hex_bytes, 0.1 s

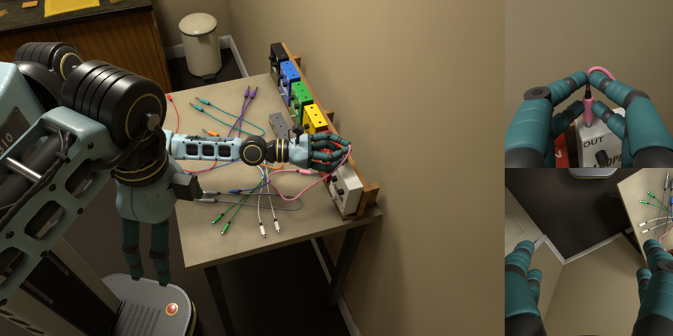R -131 442 252, 0 100 0, 23 0 97, 112, tips 19 -66 131, 19 66 131, -19 66 131, -19 -66 131. L 195 702 604, 100 -3 -8, -8 2 -100, 0, tips 18 7 132, 19 -9 132, -19 -12 131, -19 10 130. Base. Camera 888, -3 78 62, 100 4 0

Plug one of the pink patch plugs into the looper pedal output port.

8057F97FF8008008000008008008008008008008008008008008008007E98067FB800800800FFF800800800800800800800800800800800800800800800
